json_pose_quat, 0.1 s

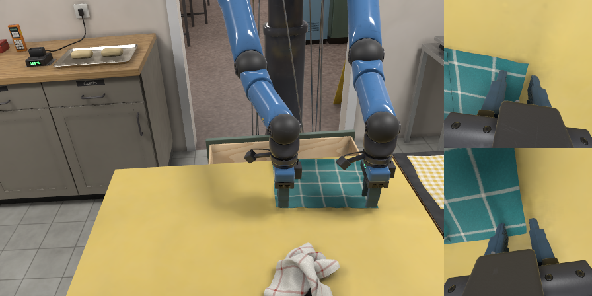R 644 -99 828, -3 0 -100, 100 -7 -3, 34. L 662 131 829, -4 0 -100, 100 -7 -4, 34. Base. Camera 1492 -210 1547, -84 -4 -54, -1 100 -7
{"right": {"position": [0.644, -0.099, 0.828], "rotation": [0.010, -0.730, -0.683, 0.014], "gripper": 0.034}, "left": {"position": [0.662, 0.131, 0.829], "rotation": [0.014, -0.731, -0.682, 0.012], "gripper": 0.034}, "base": [0.000, 0.000, 0.000]}

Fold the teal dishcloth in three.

{"right": {"position": [0.643, -0.099, 0.820]}, "left": {"position": [0.662, 0.131, 0.820]}}
